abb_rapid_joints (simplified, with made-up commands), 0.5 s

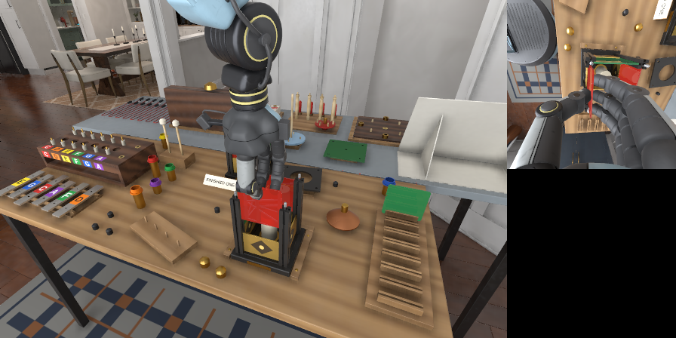R joints 10 13 -20 124 11 38 -31, 527 -240 225, 11 -2 -99, 99 -12 11, 0, tips 0 -11 175, 30 9 178, 0 9 178, -30 10 177. Torso joints 481. Base. Camera 99 -362 541, 81 25 -53, 27 -96 -4
MoveAbsJ [10.2,12.8,-20.2,124.3,10.7,38.2,-30.9], v10, fine, tool0;
g_MoveTo 0.0;
Set_thumb [0.0,-11.0,175.3];
Set_index [30.3,9.3,177.9];
Set_middle [0.0,9.4,177.6];
Set_ring [-30.3,9.7,177.3];
Set_torso [481.3];
Set_base [0.0,0.0,0.0];

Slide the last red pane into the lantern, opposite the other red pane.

MoveAbsJ [10.1,17.0,-20.7,126.3,15.3,32.6,-35.3], v100, fine, tool0;
Set_thumb [0.0,1.8,169.6];
Set_index [30.3,0.8,174.9];
Set_middle [0.0,2.0,174.6];
Set_ring [-30.3,2.8,174.3];
